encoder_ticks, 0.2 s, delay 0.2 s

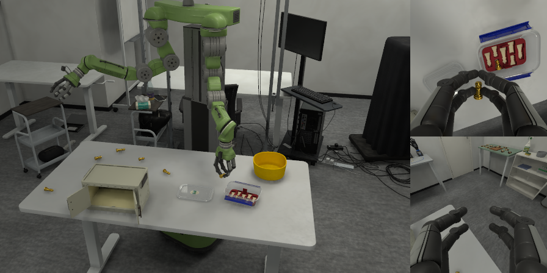R joints 36 -25 84 55 41 -70 86, 599 -474 403, 82 -20 -54, -24 -97 0, 40, tips 18 -28 147, 18 28 146, -18 28 147, -18 -28 146. L joints 43 -14 56 53 40 -118 -96, 379 473 138, -1 0 -100, 6 100 0, 0, tips 18 6 146, 18 -7 146, -18 -12 146, -18 12 146. Torso joints 823. Base. Camera 1671 1272 1130, -72 -51 -46, -58 82 0
2456,1761,3003,2671,2513,1250,3024,40,18,-28,147,18,28,146,-18,28,147,-18,-28,146,2533,1893,2688,2650,2500,700,956,0,18,6,146,18,-7,146,-18,-12,146,-18,12,146,823,0,0,2048

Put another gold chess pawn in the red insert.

2456,1760,3003,2671,2512,1251,3024,40,18,-28,147,18,28,146,-18,28,146,-18,-28,146,2659,2074,2548,2532,2440,825,910,0,18,3,145,18,-4,145,-18,-7,145,-18,7,145,823,0,0,2048
